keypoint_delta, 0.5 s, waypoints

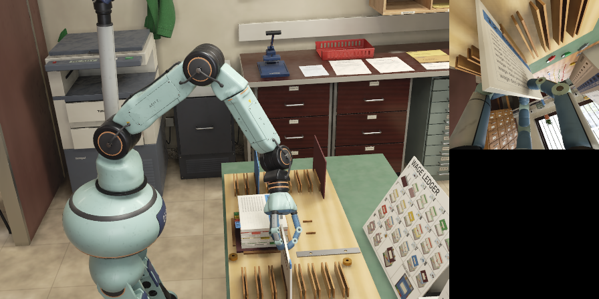R 118 913 1244, 2 77 -64, 52 -55 -65, 13, tips 0 -16 145, 13 7 145, -12 7 145. Base. Camera 1058, -2 44 90, 100 5 0

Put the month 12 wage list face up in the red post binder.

R500502500502498497498503503t500503501i499500502m501499502 B500500500
